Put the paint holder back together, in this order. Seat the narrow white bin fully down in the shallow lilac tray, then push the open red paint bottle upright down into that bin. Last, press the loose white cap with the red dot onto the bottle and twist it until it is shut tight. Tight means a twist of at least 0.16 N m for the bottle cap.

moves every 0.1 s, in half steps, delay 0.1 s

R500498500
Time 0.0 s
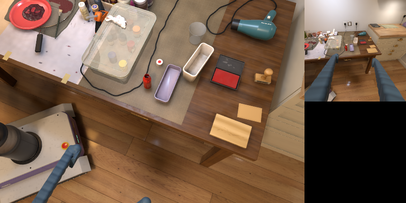C568 R472653264540564565582508443190e387496238

R502498504498496499500
R502500510494490498500
R507502517488484495500
R510502522485478493500
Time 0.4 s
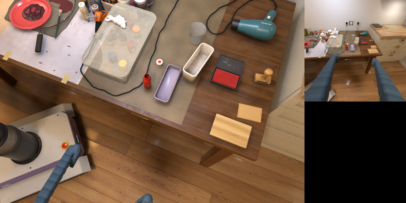C568 R473654265538565566584506445190e389496239

R512504523485476493500
R512504523485474493500
R510504525485474493500
R510504525485474493500
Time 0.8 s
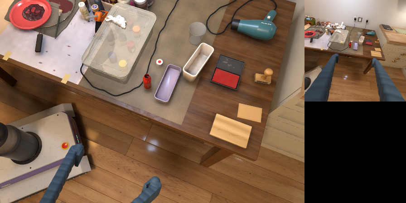C568 R476655270529571564593494464190e393495245

R512504526487474491500
R513504525487474491500
R510506525487472491500
R510504525487472491500
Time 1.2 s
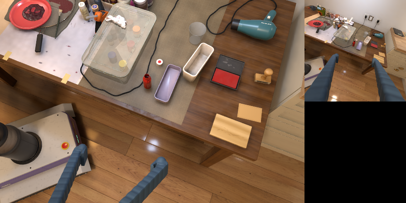C568 R478657276521576562598485485190e398495252

R512504523487474491500
R510504525487474491500
R510504525487474491500
R513504525488474492500
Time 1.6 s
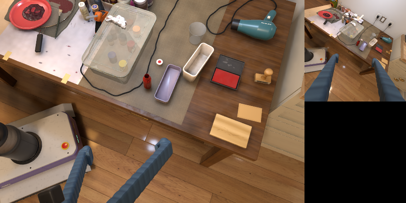C568 R481658282513581557597478508190e403494260

R513504525488472492500
R512504523488472492500
R510504525488472492500
R512502526488472492500
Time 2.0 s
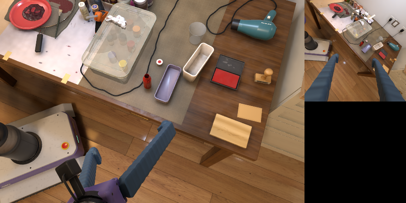C568 R484660287506585552592475531190e407494267

R512504526488472492500
R512504526488472492500
R510504525489472491500
R512504523489472491500
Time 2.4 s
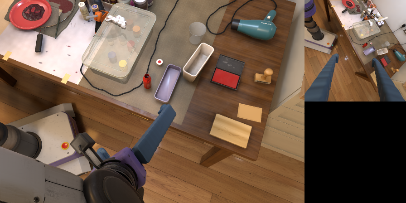C568 R486661292501589545583474550190e411494276

R512504523491472492500
R512502526490472494500
R512504526490472494500
R512504526490472494500
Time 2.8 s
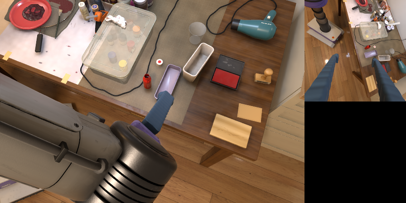C568 R489663299496593537566474571190e414494284

R512504523491472492500
R512504523491472492500
R512502526490470494500
R512504526490470494500
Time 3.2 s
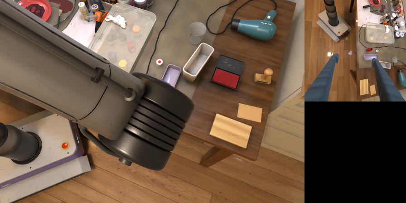C568 R492664304494596529547477585190e417494292

R512504526491472495500
R510504525492472493500
R513504525492470493500
R512504526491470495500
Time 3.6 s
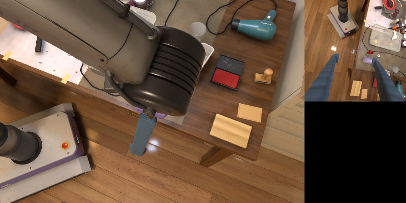C568 R495666309492597521528482594190e419495300

R512504526491470495500
R512502526491472495500
R512502526491472495500
R513504525491470495500
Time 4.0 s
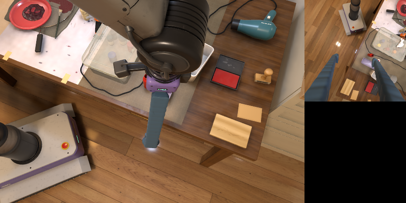C568 R497667315492599513505487599190e421496309

R515504526491470495500
R513502527491470495500
R512502526493470496500
R512504526493470496500
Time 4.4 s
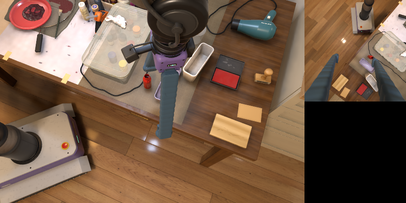C568 R501669321493600504482495598190e423497317

R512504526493470496500
R511504528493470496500
R512504526491470495500
R515504526493470496500
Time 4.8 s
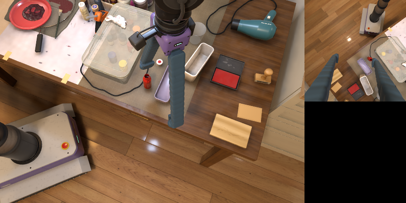C568 R504671328495600496456502590190e424498325

R509500521494480498500
R503498508497492497500
hold
hold
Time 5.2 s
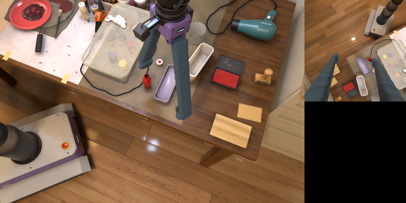C568 R506671331498600492446506584190e424499331

R498498499
hold
hold
R497494497
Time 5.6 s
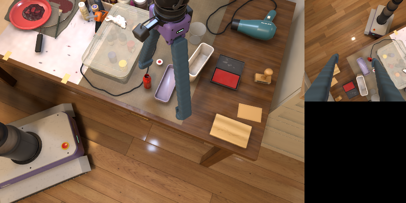C568 R506672331498600492446506584190e423499331

hold
hold
R499498502500498500500
R504502511497486500500
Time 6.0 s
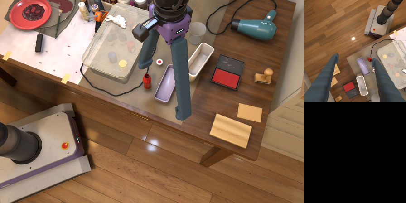C568 R506671331498600492446506584190e423498330

R509504523493474499500
R514504530490470499500
R513502527490470499500
R513504527491470498500
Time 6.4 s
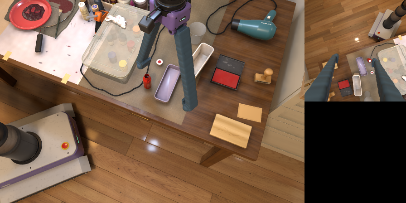C568 R508673336500599486431510571190e424500336

R513504527491470498500
R512504529491470498500
R513504527493470499500
R512504526493470499500
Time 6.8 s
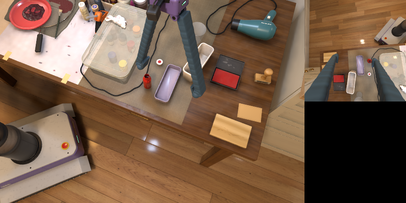C568 R511675342505598480416515553190e424502343

R513502527491470498500
R514502530491470498500
R513504527490470499500
R513504527490470499500
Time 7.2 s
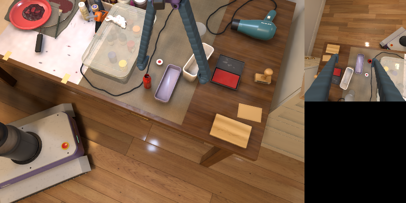C568 R515676349510596476407518531190e424504350

R515504529492470501500
R512504529493470499500
R513504527491470498500
R515502529490470499500
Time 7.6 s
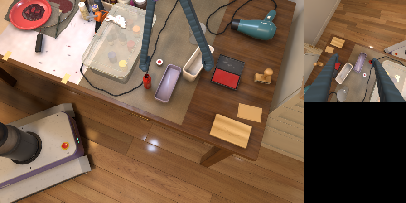C568 R518678355516595472402519507190e424507357

R514504530490470499500
R515504529492470501500
R515502529492470501500
R515504529490472499500
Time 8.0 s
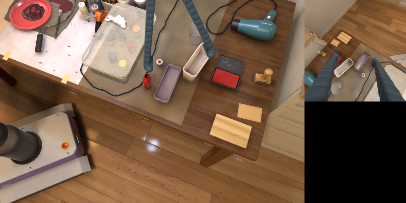C568 R521679362522593469403518483190e423509363

R514506530490472499500
R514504530489470501500
R515502529489470501500
R516504530490470499500
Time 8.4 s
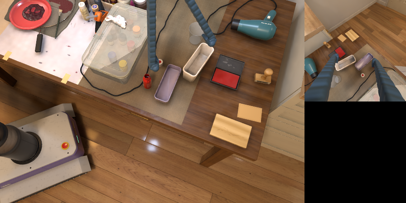C568 R525681368529590467409514460190e422512369

R515504532490470499500
R514504530489470501500
R514504530489472501500
R516506530490472499500
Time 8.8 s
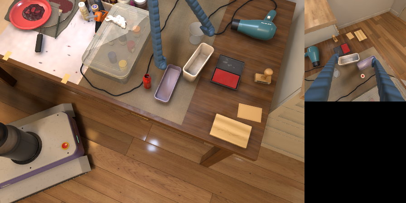C568 R528683375535588467421509439190e422514374

R518506528490470499500
R516508527490472502500
R516512524490476502500
R521518515492478501500
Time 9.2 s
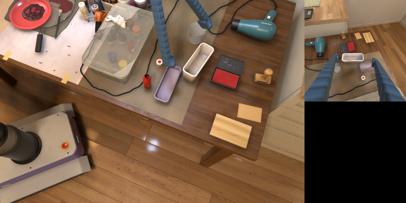C568 R532685382541585468435502424190e421517378

R520522507494482498500
R517524499
R514524493
R509514492500500500500
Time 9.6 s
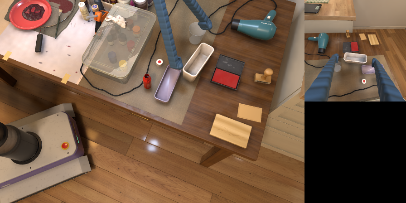C568 R536691383544584469443500418190e424523380

hold
hold
hold
hold
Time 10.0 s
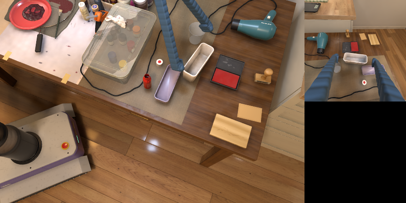C568 R537693383544584469443499418190e425525380

hold
R497494500
R499494502
hold
hold
